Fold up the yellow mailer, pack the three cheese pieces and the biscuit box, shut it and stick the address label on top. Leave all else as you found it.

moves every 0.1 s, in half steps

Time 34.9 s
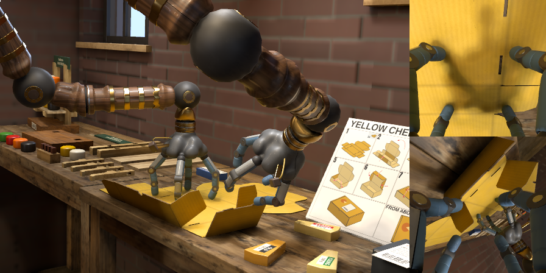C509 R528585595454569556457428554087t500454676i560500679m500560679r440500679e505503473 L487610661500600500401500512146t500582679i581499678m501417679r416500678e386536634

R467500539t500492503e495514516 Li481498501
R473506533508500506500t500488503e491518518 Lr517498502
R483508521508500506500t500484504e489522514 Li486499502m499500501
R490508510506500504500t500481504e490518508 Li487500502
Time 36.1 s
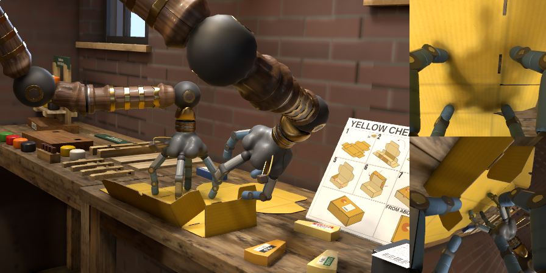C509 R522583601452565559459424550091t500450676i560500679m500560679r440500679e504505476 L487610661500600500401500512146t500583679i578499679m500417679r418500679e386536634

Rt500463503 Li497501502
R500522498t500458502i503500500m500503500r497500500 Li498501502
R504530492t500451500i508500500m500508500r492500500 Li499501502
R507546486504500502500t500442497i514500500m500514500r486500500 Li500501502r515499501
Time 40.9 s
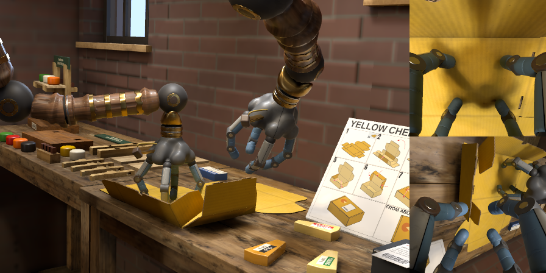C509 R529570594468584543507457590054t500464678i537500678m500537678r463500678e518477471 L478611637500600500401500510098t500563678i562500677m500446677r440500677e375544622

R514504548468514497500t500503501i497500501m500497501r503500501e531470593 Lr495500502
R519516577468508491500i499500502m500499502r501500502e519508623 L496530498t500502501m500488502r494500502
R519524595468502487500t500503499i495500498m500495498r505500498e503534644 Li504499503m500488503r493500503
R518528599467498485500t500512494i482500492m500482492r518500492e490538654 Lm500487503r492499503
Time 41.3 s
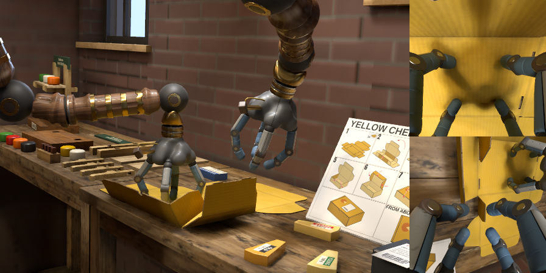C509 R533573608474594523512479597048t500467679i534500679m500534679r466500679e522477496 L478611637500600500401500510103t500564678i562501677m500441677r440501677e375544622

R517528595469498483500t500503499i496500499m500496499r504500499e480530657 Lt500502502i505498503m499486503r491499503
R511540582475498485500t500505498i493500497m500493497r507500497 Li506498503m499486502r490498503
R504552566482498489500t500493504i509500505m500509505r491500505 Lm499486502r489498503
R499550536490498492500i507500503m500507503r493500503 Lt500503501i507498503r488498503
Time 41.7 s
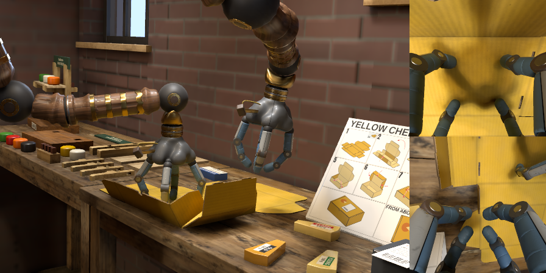C509 R536582625482598504510497599034t500472676i525500675m500525675r474500675e517482527 L478610637500600500401500510108t500564679i562501679m500436678r440501678e375544622

R494540512496500496500 Li508497502m500488501r487498502
R498522498 Lm500489501r486498502
R500508498 Li509497502r485498502
Li510497502m500493501r485498502
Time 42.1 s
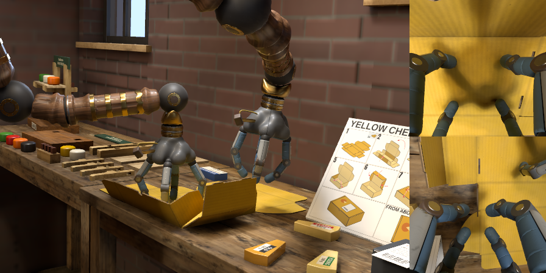C509 R536587626484599502510499600046t500467679i532500679m500532679r468500678e515484531 L478610637500600500401500510113t500564679i562501679m500431679r437501679e375544622

Lt500503500i510496502m500495501
R498502502t500504499i497500500m500497500r503500500 Lt500504500i511496502m500496501r487498502
R496514502500500498500t500506499i496500500m500496500r504500500 Lm500497501
R492528502498500498500i496500500m500496500r504500500 Li512496502m499499501
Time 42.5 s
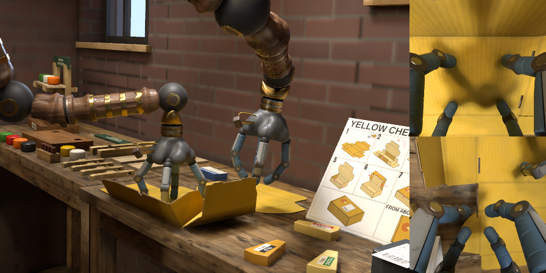C509 R535588627484599503510499600041t500470679i530500679m500531679r469500679e514485531 L478610638501600500401501510116t500565679i563501679m501430679r434500679e375544622

R490544502498500498500t500504500i495500500m500495500r504500500 Li512495502m499500501
R490550504498500498500t500504500i495500500m500496500r504500500 Lt500502500m499501501
R488546504498500496500m500495500r504500500e485514529 Li512495502m499502501r493498501
R492532504498500496500t500504500i495500500m500495500r505500500e487508522 Lt500501500m499503500
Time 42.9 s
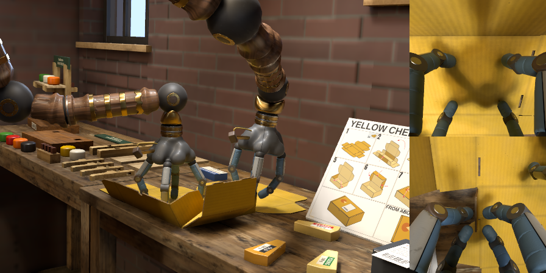C509 R533599627486599500510501600030t500476678i525500679m500525679r474500679e511489536 L478610638501600500401501510117t500566679i563501679m501430680r430500679e375545622

R496516502t500504500i495500500m500495500r505500500 L494534496i513494502m498504500r496497501
Rt500504500i495500500m500495500r505500500 Lm498505500r498497501
R500500500500500500500t500504500i495500500m500495500r505500500 Lt500500501m498506500r500497502
Rt500504500i495500500m500495500r505500500 Lm498507500r501497502
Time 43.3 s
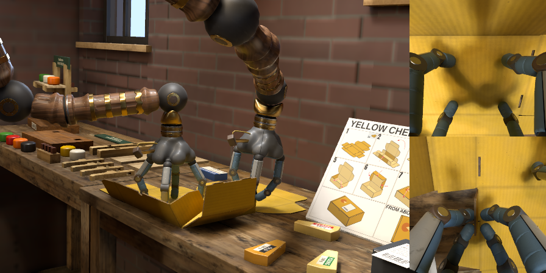C509 R533600627487599500510501600021t500480678i520500679m500520679r479500679e510490537 L478610638501600500401501510116t500566679i564501679m501431679r428500679e375544622

Rt500504501i495500500m500495500r505500500 Lt500499501i513493502m498507500r503498502
Rt500504501i494500500m500495500r505500500 Lt500499500m498507500r504498501
Rt500505500i494500500m500494500r505500500 Lr505498501
R498498500t500506500i494500500m500494500r506500500 Lt500498499m498507499r506498500
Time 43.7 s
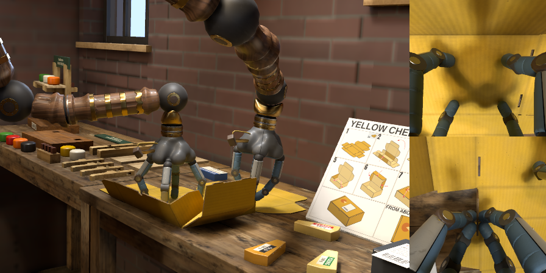C509 R533600627486599500510501600010t500485680i514500680m500514680r485500680e510490537 L478610638501600500401501510112t500566679i565501679m500434679r430500679e375544622

R492494498496500494500t500502499i499500499m500494499r506500499
R484490497493500486500t500504497i493500496m500494496r506500496 Li512492502r507498501
R474484493497502478500t500509494i485499491m500485490r513500491 Lm500501500r508498501
R465482485503504472500t500515491i478499486m500478485r520501486 Li510492502m501497500
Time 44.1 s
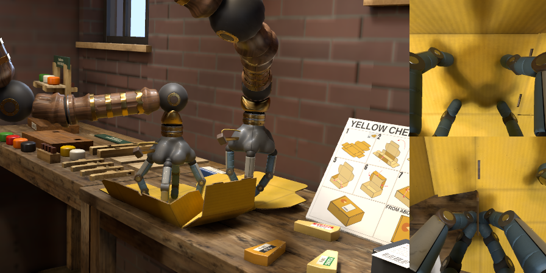C509 R530598626499600498511502599006t500487678i512501679m500512679r488499678e512488534 L478610639501600500401501511105t500564678i568501678m499439678r432499679e375544622

R459482477511504472500t500515491i478499486m500478485r520501487e526484445 Lm501496500r508499501
R455486470515502471500i479498486e524486435 Li508492502m501496500r508499501
R453490464519502473500e517498429 Lr509499501
R451496464523502475500m500479487r518502489e509510430 Li506491502r509500501
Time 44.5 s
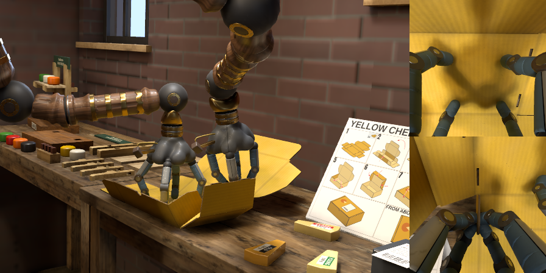C509 R522596621522597511512486598004t500488678i511501678m500511678r489499677e517485520 L478610639501600500401501511109t500564678i569501678m500436678r433499678e375544622

R449506462523500477500 Li505491502
R449516462523500477500 Li504491503
R451526464521500477500 Lr510501501
R457532468519498481500 Li503490503
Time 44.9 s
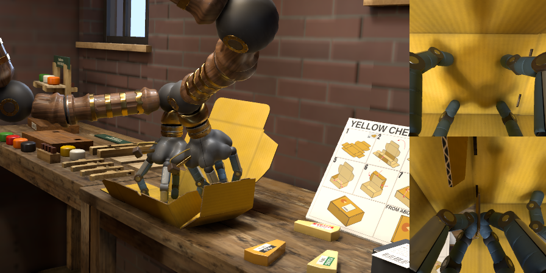C509 R514598614539588528507467594003t500489678i511502678m500511678r489499677e516492505 L478610638501600500401501511109t500564678i568501679m500436678r432499679e375544622

R467530475515498485500i479496487r517504490e481538465 Li503490503r511501501
R477524483510498490500e485526479 Li503490503r512502501
R488516490 Li502490502
Lr513502500
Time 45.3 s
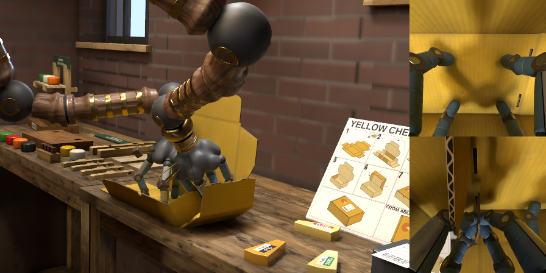C509 R510601611545582534504460591003t500489678i511502678m500511678r489499677e512499499 L478610638501600500401501512109t500564678i568501679m500436678r432499679e375544622

Ri479495486r517505490 Li501489502r513502500
Lr514502500
L494530492i500489502
L488518494i499489501r515502499
L482498501
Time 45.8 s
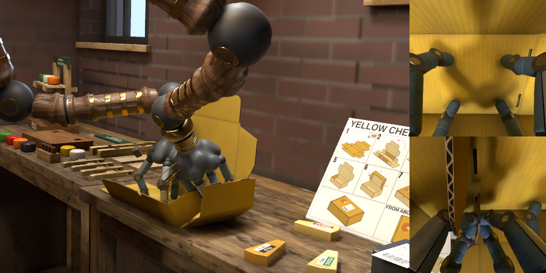C509 R510601611545582534504460592003t500489678i511502678m500511678r489499677e512499499 L478610638500600500401500512109t500564678i567498680m500436678r438499679e375544622

Ri479494486r516506490 L473468515500498498500i499491500
L467440527498504492500i499498500r497500500
L465444529493514484500i498507499r490499500
L467464529489520478500i498509499r489499500
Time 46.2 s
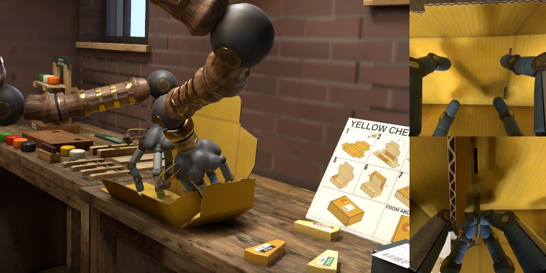C509 R511601611545583534504460592003t500489678i511502678m500511678r489499677e512498498 L473602642504600498401504514109t500564678i566491680m500436678r445501678e368547619

Ri479493485m500479486r516507490 L471478529487522476500i499508499
L473484529485524477500
R498506500 L475486529485524475500
L475486527487524474500
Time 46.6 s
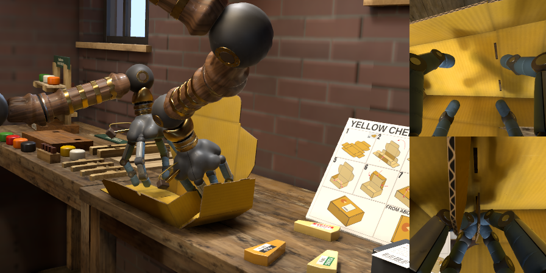C509 R510601611545583534504460592003t500489678i511501678m500511678r489499677e512498499 L467597649523596484409527532109t500564678i565500679m500436678r436500678e359550615

Rt501513492i479492486r516508491 L473488527487524474500
L473488527487524476500
L475486527487524476500
L475486527485524477500
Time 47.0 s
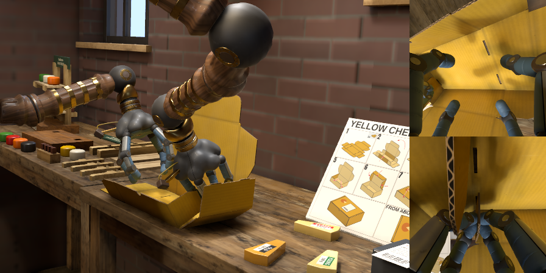C509 R510601611545583534504460592003t500489678i511501678m500511678r489499677e512498499 L462594654536588469423546544109t500564678i565500679m500436678r436500678e355551614

Rt501513492i478491486r515509491 L475488527485524475500
L475488529487522474500
L475486529487524476500
L473486531485524477500
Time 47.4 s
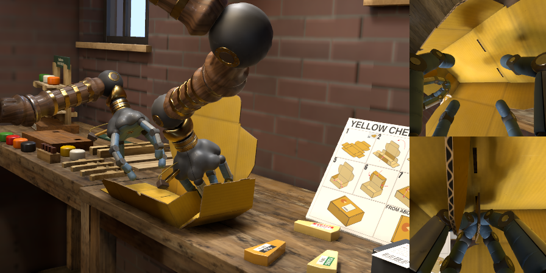C509 R510601611545583534504460592003t500489678i511501678m500511678r489499677e512499499 L457590659544577453443564551109t500564678i565500679m500436678r436500678e354550618

Rt501513492i478491485m501479487r515510491 L465484541487520478500
L462484543489516482500
L465484539496510490500
L475490529
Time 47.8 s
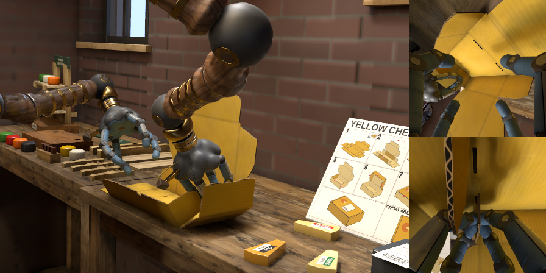C509 R510601611545583534504460592003t500489678i511501678m500511678r489499677e512499499 L450587668547567443458575552109t500564678i565500679m500436678r436500678e354548625

Rt501513492i478490485r515511491 L487494517500500502500
hold
hold
hold
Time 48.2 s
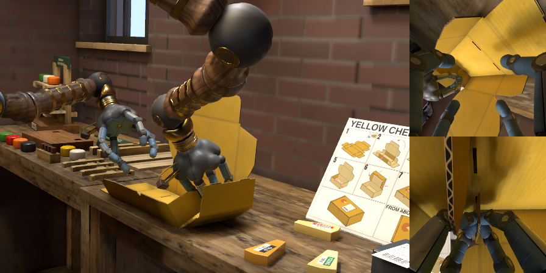C509 R510601611545583534504460592003t500489678i511501678m500511678r489499677e512499499 L449586670547567442457574552109t500564678i565500679m500436678r436500678e354548627

L498500498
Rt501513492i478489484m501479486
L498500498
L500500498
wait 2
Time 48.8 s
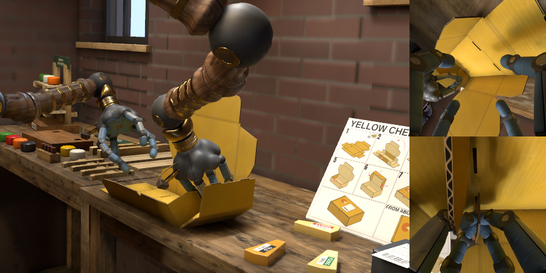C509 R510601611545583534504460592003t500489678i511501678m500511678r489499677e512499499 L449586670547567443457574552109t500564678i565500679m500436678r436500678e354548627

Lt500498501i505500500m500502501r497500501
Lt500495500i514500500m500509501r486500500
Lt500496500i514500500r486500500
Li514500500m500510500r486500500
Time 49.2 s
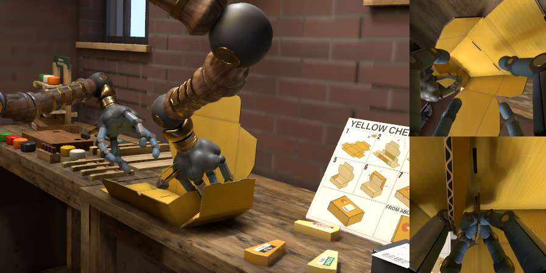C509 R510601611545583534504460592003t500489678i511501678m500511678r489499677e512499499 L449586670547567443457574552098t500560679i577500679m500443679r424500679e354548627

Rt501513492i478488485 Li514500499m500510500r486500499
Rt501513492 Li514500498m500509499r486500498
Rt501513492 Li514500498r486500498
Rt501513492 Li514500497r486500497
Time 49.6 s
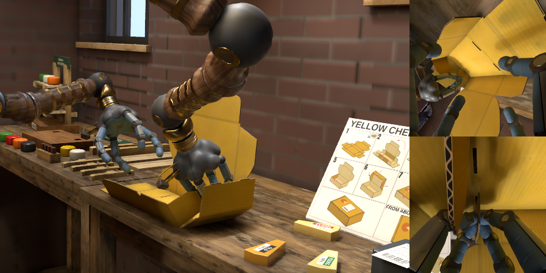C509 R510601611545583534504460592003t500489678i511501678m500511678r489499677e512499499 L449586670547567443457574552089t500560679i592500678m500452679r409500677e354548627

Rt501513492 Li514500497m500501500r486500497
Rt501513492 Li514500496r486500496
Rt501513492 Li514500496r486500496
Rt501513492 Li514500495r486500495
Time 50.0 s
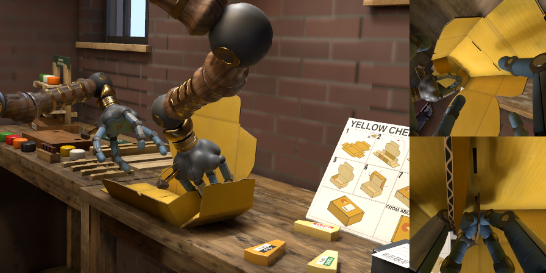C509 R510601611545583534504460592003t500489678i511501678m500511678r489499677e512499499 L449586670547567443457574552088t500560679i609500673m500452679r392500673e354548627

Rt502513492 Li514500494r486500494
Rt502513492 L500502496i513500494r488500495
Rt502513492 L508510488498500498500i510500496r491500497
Rt502513492 L519518477i507500497r494500498
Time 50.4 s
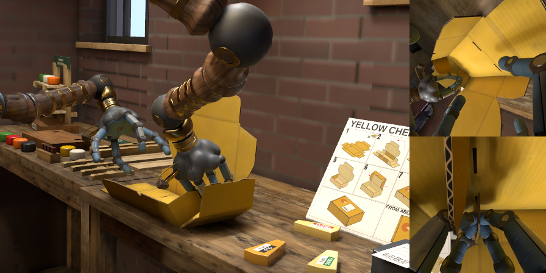C509 R510601611545583534504460592003t500489678i511501678m500511678r489499677e512499499 L450588668547566442458575551088t500560679i623500667m500453679r378500668e354548626

Rt502513492 L531530467498500496500i505500498r495500498
Rt502513492 L539540459496500496500i505500498r495500498
Rt502513492 L542544454496500496500
Rt502513492 L540542456496498496500i504500498r495500498
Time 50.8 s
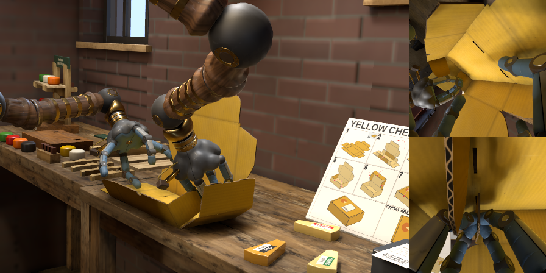C509 R510601611545583534504460592003t500489678i511501678m500511678r489499677e512499499 L459597659549563440460578549088t500560679i628500666m500453679r374500667e355548624

Rt502513492 L533534463i504500498r496500498
Rt502513492 L523524473498498498500i504500498r496500498
Rt502513492 L511512486500500498500i504500498r496500498
Rt502513492 L502504494500500498500t500504501i504500498r496500498
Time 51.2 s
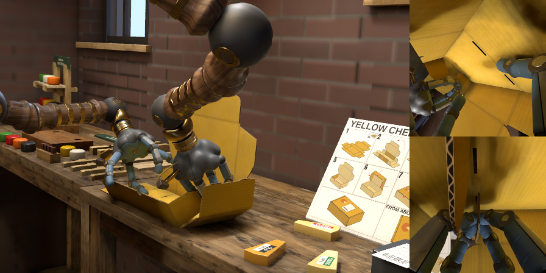C509 R510601611545583534504460592003t500489678i511501678m500511678r489499677e512499499 L464601655549562439461578548084t500556678i631500665m500453679r371500666e356548623

Rt502513492 Lt500508502i504500498r496500498
Rt502513492 Lt500511503i504500498r496500498
Rt502513492 Lt500514503i496500504r504500504
Rt502513492 Lt500515503i487500507r514500507
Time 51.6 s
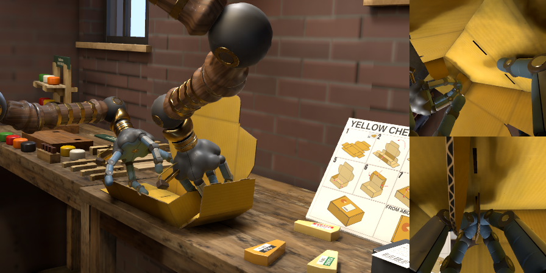C509 R510601611545583534504460592003t500489678i511501678m500511678r489499677e512499499 L464600655550562439461578548085t500557679i632500665m500453679r370500666e356548622

Rt502513492 Lt500517503r513500507
Rt502513492 Lt500518502i486500507r514500506
Rt502513492 Li486500506r514500505
Rt502513492 Lt500518500i486501506r514500505
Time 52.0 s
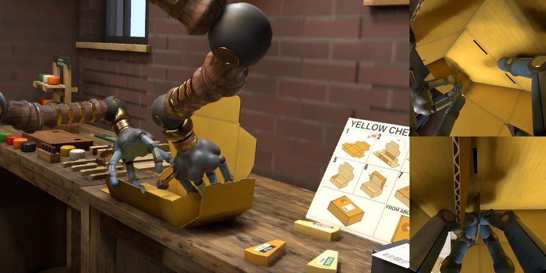C509 R510601611545583534504460592003t500489678i511501678m500511678r489499677e512499499 L464600655549562439461578548087t500559679i617500673m500453679r389500674e356548623

Rt502513492 Li486501506r514500505
Rt502513492 Lt500517499i486501505r514500504
Rt502513492 L498508500t500516500i486501504r514500503
Rt502513492i477488484
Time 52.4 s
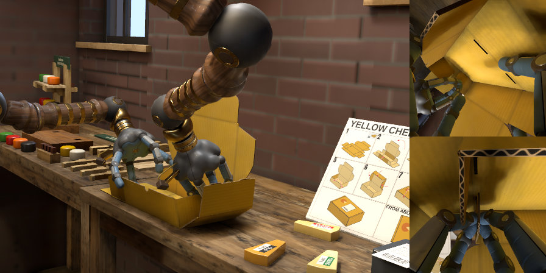C509 R510601611545583534504460592003t500488678i511501678m501511678r489499677e512499499 L464600654550562439461579548088t500560677i603500677m500453679r397500677e357548623

Rt502513492
Rt502513492 Lt500498503i485500503r514500503
Rt502514492 Lt500496504i485499503
Rt502514492 Lt500495505r515501503
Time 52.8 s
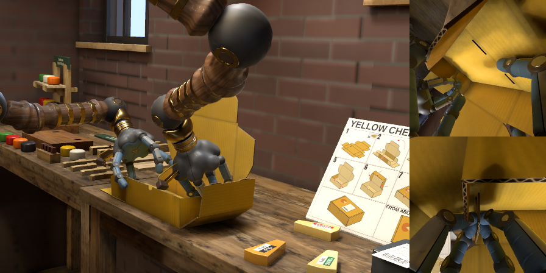C509 R510601611545583534504460592003t500488678i511501678m501511677r489499677e512499499 L464600655550562439461578548083t500555679i594499679m500453679r399498677e356548623

Rt502514491i477489484 Lr515504503
Rt502514491 Lt500503502r515506503
Rt502514491 Lt500509499r515508503
Rt502512492i478494485m500481488r514506492
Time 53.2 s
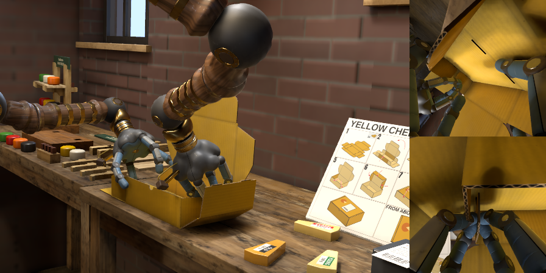C509 R510601611545583534504460592003t500489678i511501678m501511678r489499677e512499499 L464600655550562439461579548083t500555680i593499679m500453679r400500678e356548623

Rt501506497i490496494m500491495r506504497
Rt500499500i501500500m500501500r499500500 Lt500506499r507499502
Lt500508498r511497502
Rt500499500i501500500m500502500r498501500 Lt500511498r514496503
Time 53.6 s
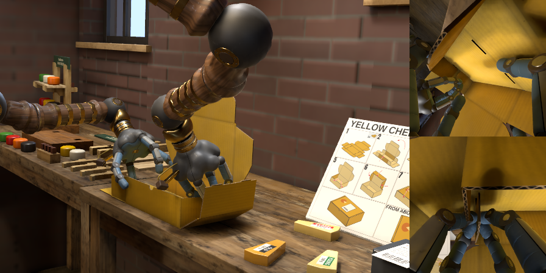C509 R510602611544583534504460592007t500486679i513502679m501513678r487498678e512499499 L464600655550561439462579548085t500557677i593498680m500453679r401499678e356548622

Rt500498499i502499499m500501499r498501499 Lt500513499
Rt500497499i503499499m500503499r496501499 Lt500514501r515498502
Rt500491500i511499499m500509500r488502500 Lt500514503r515500502
Rt500486501i519499500m500515501r480502502
